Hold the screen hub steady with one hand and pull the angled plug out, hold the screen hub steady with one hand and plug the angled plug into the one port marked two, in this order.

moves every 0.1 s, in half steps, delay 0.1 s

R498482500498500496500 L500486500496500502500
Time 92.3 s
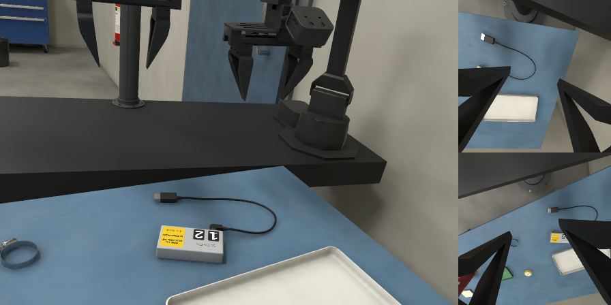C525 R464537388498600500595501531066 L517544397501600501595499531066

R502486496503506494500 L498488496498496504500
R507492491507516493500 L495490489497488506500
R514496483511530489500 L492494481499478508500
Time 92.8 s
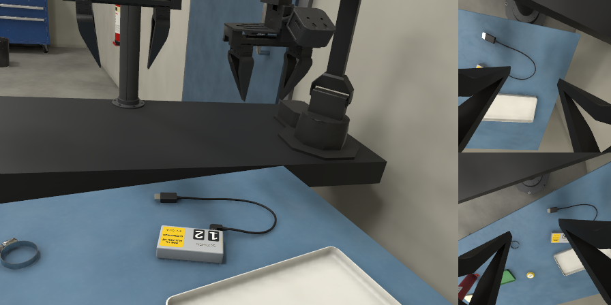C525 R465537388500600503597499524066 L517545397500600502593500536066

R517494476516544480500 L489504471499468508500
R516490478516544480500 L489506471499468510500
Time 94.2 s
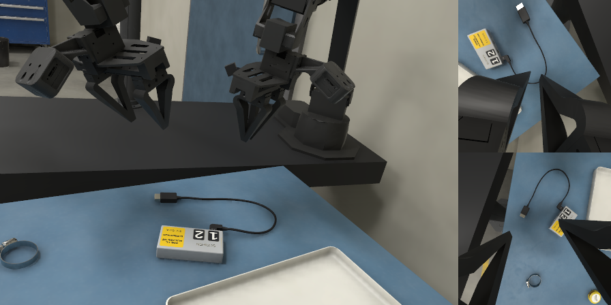C525 R477554374536591519576483437066 L512558384486599504553504584014

R523526474516544484500 L492530477503468506500
R523534474516546484500 L493530475501468506500
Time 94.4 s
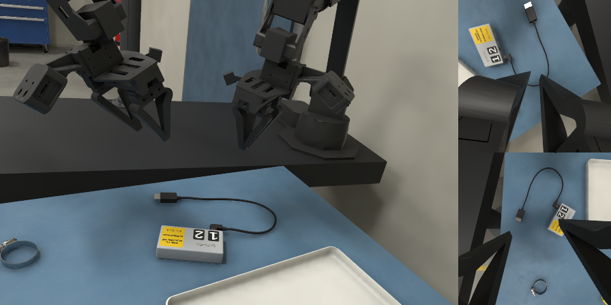C525 R479557372541589518566484427066 L512560382484599504545503589014

R523536474516546486500 L493530475501468508500
R525536476516546486500 L493530475501468508500
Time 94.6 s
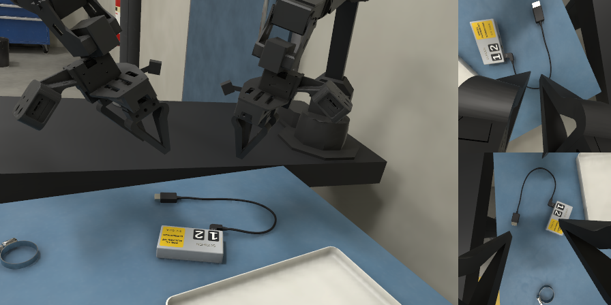C525 R480560370546587517556486418066 L511563380483598504537503593014

R525536474518546486500 L493530475503468508500
R525536472516546484500 L493532475503466506500
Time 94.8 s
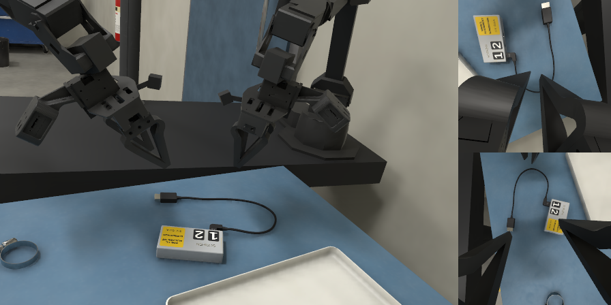C525 R482564368551585514544488411066 L511566378481598503528503596014

R525536472516546484500 L493532475503466506500
R523534474516544486500 L490530477501468506500
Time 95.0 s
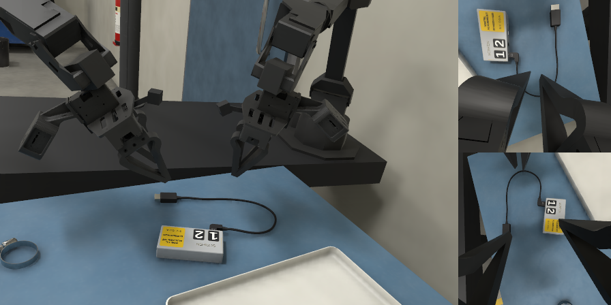C525 R484568366556582512532491406066 L510569377479598502519502598014

R522532478514542485500 L492528477501472506500
R520526484511534487500 L494524481499476506500
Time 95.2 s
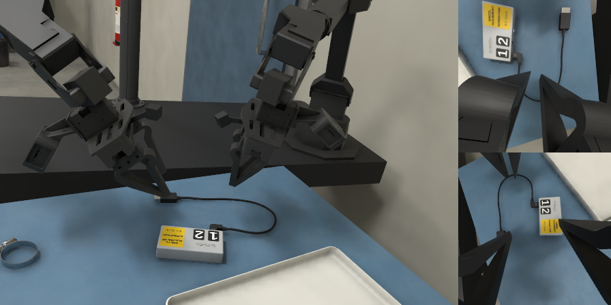C525 R485571364560580508520495402066 L509572375478597501509501600014

R517516488509526491500 L495516485499482506500
R513506495505516492500 L497508490500488504500
